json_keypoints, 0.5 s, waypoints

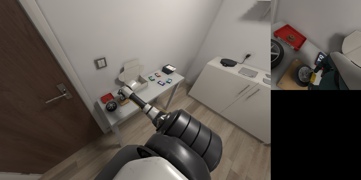R 496 -423 63, 0 0 -100, 98 -20 0, 17, tips 15 24 124, 15 70 125, 6 43 72, -10 40 62, -21 39 57. Base. Head -48 45. Camera 50 -66 708, 47 -53 -71, -75 -67 1
{"arm": {"points": [495.5, -423.3, 183.3, 477.7, -419.4, 63.3, 514.0, -427.0, 63.4], "thumb": [15.0, 24.4, 124.4], "index": [15.1, 69.7, 125.5], "middle": [6.0, 43.4, 72.5], "ring": [-9.7, 40.5, 61.5], "little": [-21.4, 39.4, 57.4]}, "base": [0.0, 0.0, 0.000], "head": [-0.843, 0.777]}

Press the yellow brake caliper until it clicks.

{"arm": {"points": [474.9, -421.4, 194.8, 457.3, -417.6, 74.7, 493.3, -425.1, 74.8], "thumb": [15.1, 23.7, 124.5], "index": [15.0, 69.1, 125.4], "middle": [6.0, 43.4, 74.5], "ring": [-9.7, 40.0, 65.3], "little": [-20.8, 38.9, 59.4]}, "base": [0.0, 0.1, 0.000]}
